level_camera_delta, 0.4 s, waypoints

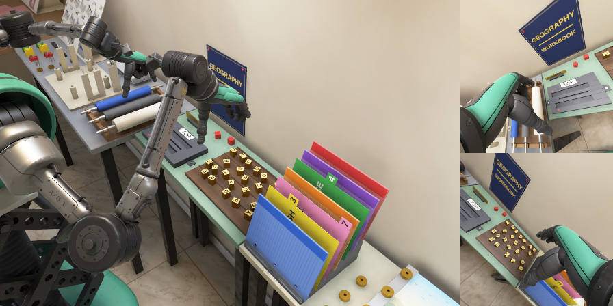R -27 492 684, 0 100 0, 61 0 79, 96, tips 15 -12 123, 21 106 124, 4 106 125, -13 107 122, -28 104 102. L -273 562 992, 0 100 0, -61 0 -79, 72, tips 15 12 123, 15 -106 124, 6 -44 75, -10 -40 66, -21 -39 60. Base. Camera 1585, 0 64 77, 100 0 0

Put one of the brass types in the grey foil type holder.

R501501499500500500500 L501500499500500500499t500500500i500500500m500500500r500500500l501500500 B517391436
